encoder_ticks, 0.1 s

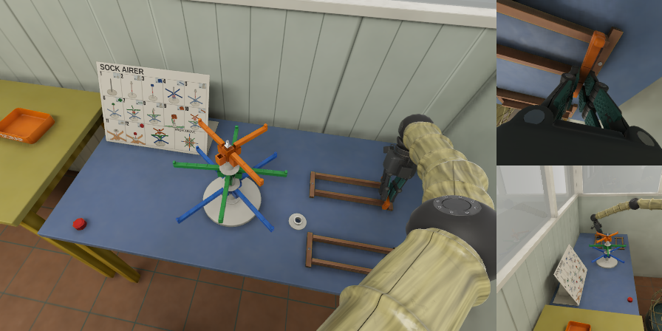R joints 83 42 60 38 -69 -86 -11, 822 -642 797, -37 -3 -93, 7 -100 0, 11. Torso joints 729. Camera 273 -302 1552, 58 14 -80, 25 -97 1
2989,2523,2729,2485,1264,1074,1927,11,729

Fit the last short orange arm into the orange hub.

3036,2553,2723,2563,1242,1061,1945,0,730
